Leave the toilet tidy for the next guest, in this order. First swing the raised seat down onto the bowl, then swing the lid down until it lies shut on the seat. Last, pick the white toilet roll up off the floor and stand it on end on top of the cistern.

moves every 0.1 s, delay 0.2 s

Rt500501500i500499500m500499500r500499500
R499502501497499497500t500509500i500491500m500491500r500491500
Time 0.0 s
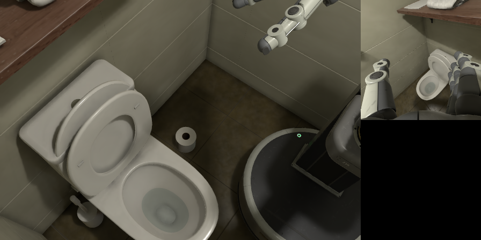C562 R531613365414542472482526595152t500408676i530590678m500590678r470590678e594625295

R497505502491497493500t500512500i500488500m500488500r500488500e516480512
R495509503486494489500t500511499i500489499m500489499r500489499e527467522
R494513504482492485500t500508499i500490499m500490499r500490499e528463533
R492516504482492480500t500507500i500489500m500489500r500489500e520466541
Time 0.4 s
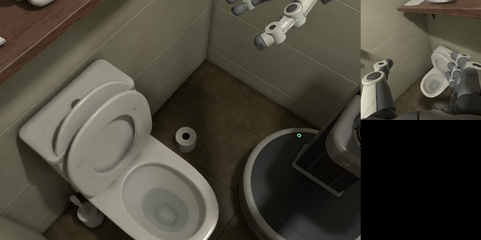C562 R530615365418545465481536591139t500417677i530580679m500580679r470580679e597621297

R491519504485492477500t500506500i500488500m500488500r500488500
R491520502487492476500t500507500i500488500m500488500r500488500
R493518501493492478500t500507499i500488500m500488500r500488500e508481543
R495516501499493481500t500508499i500488500m500488500r500488500e508486536
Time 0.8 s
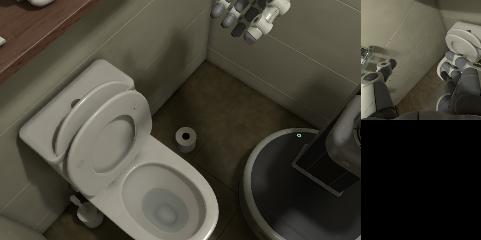C562 R527623366440556443486563576117t500425676i530566678m500566678r470566678e606606315

R497515499503494483500t500509499i500488500m500488500r500488500
R496515499504494483500t500510500i500488500m500488500r500488500
R495517498509491482500t500510500i500488500m500488500r500488500
R495519497515487482500t500511500i500488500m500488500r500488500
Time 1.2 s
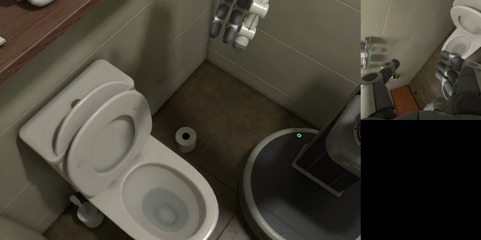C562 R526630366466569436498567574094t500434676i530552678m500552678r470552678e609599332

R494521495520484483500t500511500i500489500m500489500r500489500
R492525495524480485500t500511500i500495500m500495500r500495500
R491527496525475488500t500512500i500496500m500496500r500496500
R490526498524470490500t500512500
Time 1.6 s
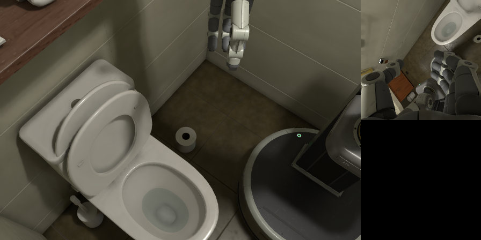C562 R524640366499588452497548588068t500446676i530538678m500538678r470538678e603600341

R489524499522468491500t500507500i500499500m500499500r500499500e477514485
R488522500519466492500t500508499i500494499m500494499r500494499e480514481
R487521499517465491500t500504500i500499500m500499500r500499500
R486519501517466489500t500506499i500497499m500497499r500497499
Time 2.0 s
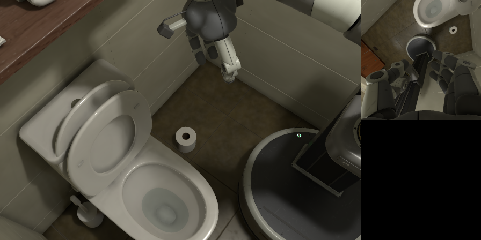C562 R520651366526596492460519590055t500457676i530536678m500536678r470536678e593605337

R484519501517466488500t500502500i500502500m500502500r500502500
R482520501518467486500
R480520501519469484500
R477522503521471483500
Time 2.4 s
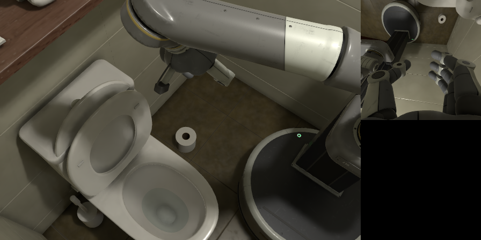C562 R513660367536588532421510561048t500462675i530534677m500534677r470534677e586611328

R475525504524473482500
R473527505526475483500
R468529506527476485500
R464530509524476490500
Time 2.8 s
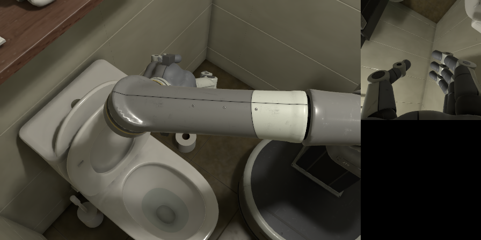C562 R503669370533560573406519527049t500462675i530535678m500535678r470535678e579622316

R461531510517477496500
R460530511506480504500
R459529512494483511500
R461527513481487518500
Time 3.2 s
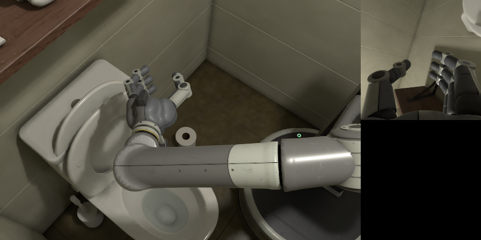C562 R486681374510531595404527501050t500462675i530535678m500535678r470535678e574633305

R465524512472491523500
R471521511468497525500
R476519509466502525500
R479517507466507524500
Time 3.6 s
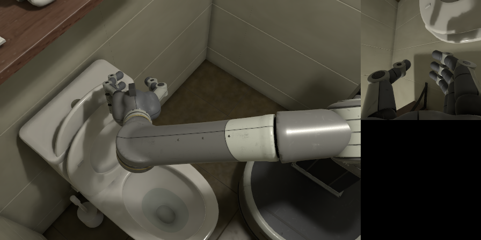C562 R468694378484555582402497482050t500462675i530535678m500535678r470535678e573628315

R482515507466510523500
R485514507466513521500
R487512507466515520500
R488510506467517519500
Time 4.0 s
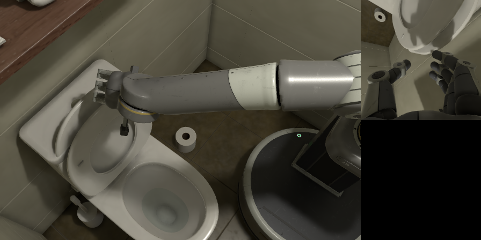C562 R458702380468579552408460504050t500462675i530535678m500535678r470535678e575619331

R491510506469517516500
R493508505473515513500
R495506504478513510500
R497505502484510507500
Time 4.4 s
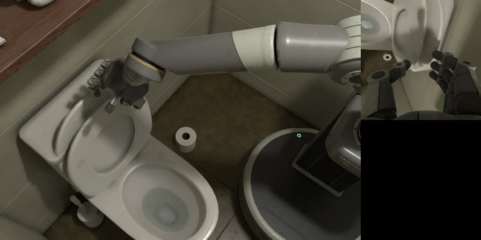C562 R453707382456587522426451546050t500462675i530535678m500535678r470535678e575616346

R498503502489507504500
R500501502494504502500
hold
hold
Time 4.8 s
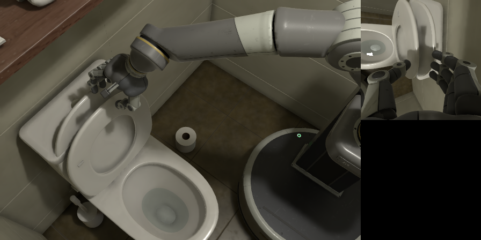C562 R451709382451586510437456564050t500462675i530535678m500535678r470535678e576615354

hold
R499511500
R498523499
R497530498
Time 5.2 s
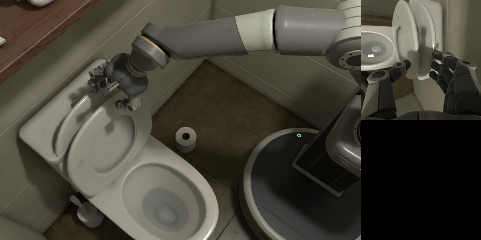C562 R451709382450586510438456565050t500462675i530535678m500535678r470535678e576615354

R497530498
R499525497
R501519496
R509509491500498501500
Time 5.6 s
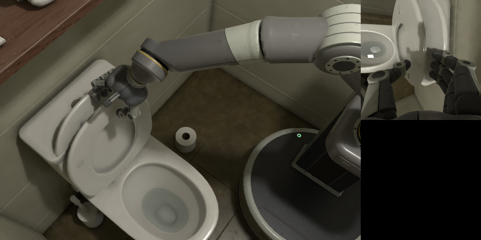C562 R450722382451586510438457565050t500462675i530535678m500535678r470535678e572619354

R519503485
R528501480500498501500
R532503475500497501500
R536506472500496501500
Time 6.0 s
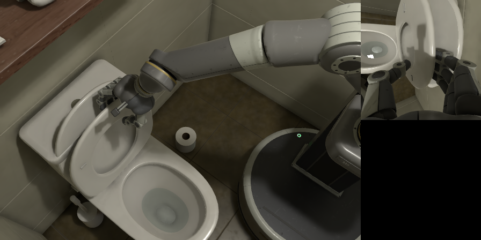C562 R456726377449586509437456564050t500462675i530535678m500535678r470535678e573617353

R540508470500496501500
R541511470500496501500
R540515470499495501500
R538518471499495501500
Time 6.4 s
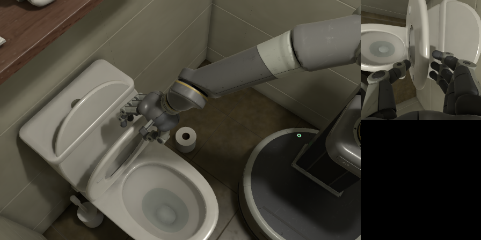C562 R472729364447584506435454560050t500462675i530535678m500535678r470535678e584609350

R538521472500495501500
R537525471500494501500
R535528472499494501500r500500501
R533531474500494501500i500498501m500499501
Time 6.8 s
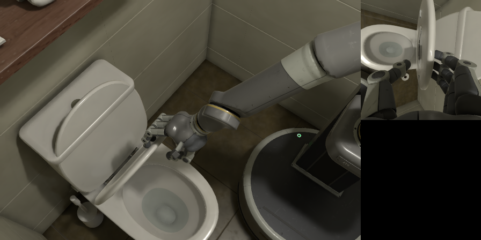C562 R489737351444583502431452555051t500462675i530536678m500536678r470536678e591605349

R531534475500493502500
R529536476500492502500r500499500
R528538478500492502500i500498500
R527539479501491503500
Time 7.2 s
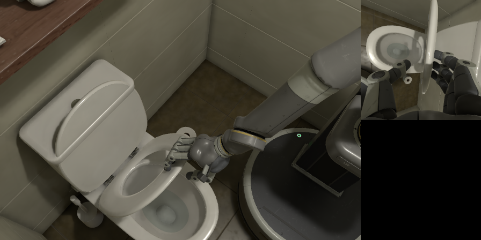C562 R504751340441581496428450548051t500462675i530536679m500536679r470536679e589606350

R525541480502491504500i500498499
R523543482502491504500m500499499
R522544483502490504500
R521545484503489505500
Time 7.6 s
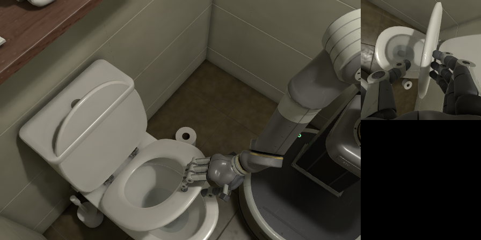C562 R515769331438578490425445537050t500462675i530535678m500536679r470536679e576615348

R520546485504488506500m500501500
R517547487505488506500
R516548489505489507500
R514549491506489507500
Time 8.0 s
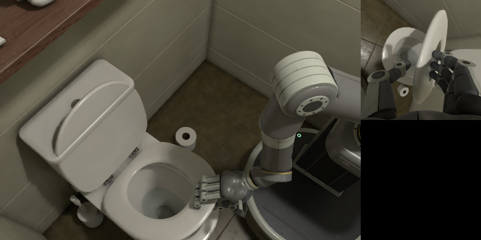C562 R524789324435574483425438521049t500462675i530535678m500535678r470536679e557637343

R513548492507489507500i500501500
R510543494507490507500
R508538496506491507500
R505531497504493505500
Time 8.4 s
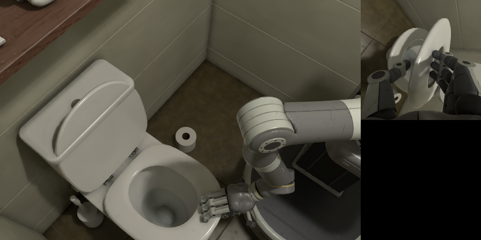C562 R530810320430568479430429502050t500462675i530535678m500535678r470536679e545666336

R505523498503496504500
R512511499502498502500
R521503498t500502500
R525499498
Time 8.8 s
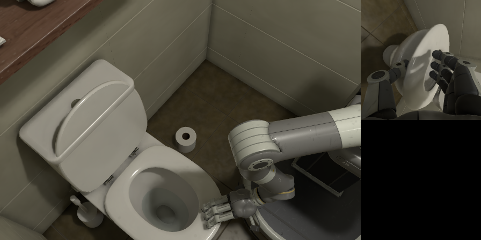C562 R533822319427564477436424491051t500461676i530535678m500535678r470536679e543686333

R524499499t500503500
R514500500t500501500
hold
hold
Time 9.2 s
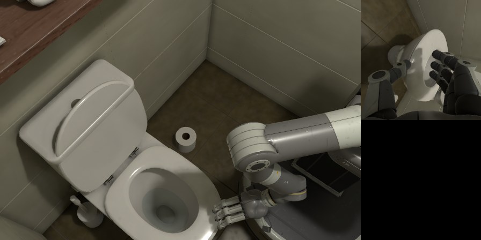C562 R543822318427565477435424491049t500462676i530535678m500535678r470536679e543692334

hold
R495490504500501500500
R489480509499503499500
R484473514499504498500
R480468516499505498500
